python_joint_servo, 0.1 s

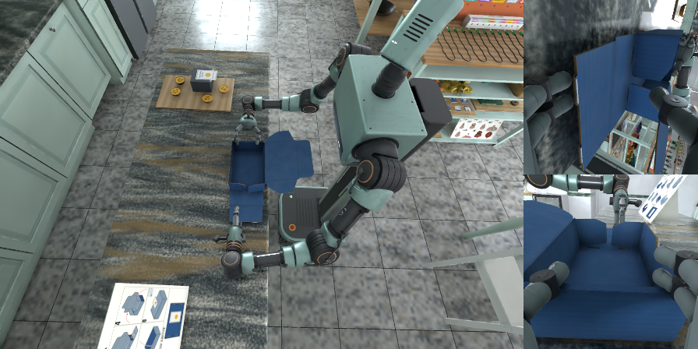R joints 11 14 70 102 -96 -14, 462 -115 967, -2 100 -2, 99 2 10, 78, tips 0 -48 145, 12 47 147, -12 47 146. L joints 16 29 71 87 -97 85, 489 254 935, 1 -87 -50, 1 -50 87, 70, tips 0 45 145, 12 -43 147, -12 -43 146. Torso joints 793. Base. Camera 411 539 1910, -2 -45 -89, -100 -2 3
right.servo_j([0.199, 0.250, 1.223, 1.780, -1.673, -0.240])
right.gripper.move(0.078)
right.move_thumb(0.000, -0.048, 0.145)
right.move_index(0.012, 0.047, 0.147)
right.move_middle(-0.012, 0.047, 0.146)
left.servo_j([0.283, 0.503, 1.239, 1.525, -1.689, 1.491])
left.gripper.move(0.070)
left.move_thumb(0.000, 0.045, 0.145)
left.move_index(0.012, -0.043, 0.147)
left.move_middle(-0.012, -0.043, 0.146)
torso.move(0.793)
base.move(0.000, 0.000, 0.000)

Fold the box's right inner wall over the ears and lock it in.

right.servo_j([0.202, 0.245, 1.191, 1.765, -1.674, -0.248])
right.move_thumb(0.000, -0.049, 0.145)
right.move_middle(-0.012, 0.045, 0.146)
left.servo_j([0.279, 0.474, 1.267, 1.507, -1.681, 1.518])
left.gripper.move(0.071)
torso.move(0.792)
base.move(0.000, 0.000, 0.001)
